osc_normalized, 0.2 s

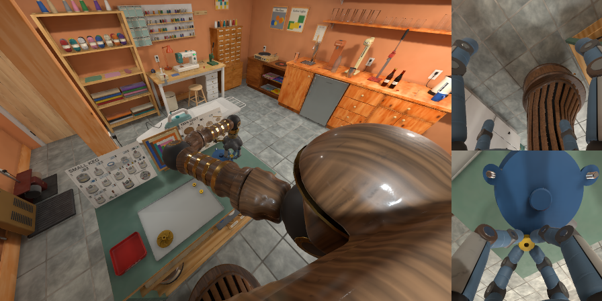R 646 -498 1011, 0 0 -100, 22 -98 0, 22, tips 0 -21 177, 21 1 177, 0 20 177, -21 0 177. L 50 563 867, 0 0 -100, 97 23 0, 195, tips 0 110 179, 110 0 179, 0 -110 179, -110 0 179. Base. Head -36 46. Camera 100 -47 1792, 56 -41 -72, -59 -81 0

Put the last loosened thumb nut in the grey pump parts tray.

[-0.001, 0.001, 0.002, -0.001, 0.001, 0.581, 0.93, 0.000, 0.000, 0.000, -0.003, -0.009, -0.002, 0.007, 0.002, 0.003, -0.001, 0.009, 0.003, 0.000, 0.000, 0.000, 0.000, 0.000, 0.000, -1.00, 0.000, 0.000, 0.000, 0.000, 0.000, 0.000, 0.000, 0.000, 0.000, 0.000, 0.000, 0.000, 0.000, 0.000, 0.000, 0.000, 0.000]
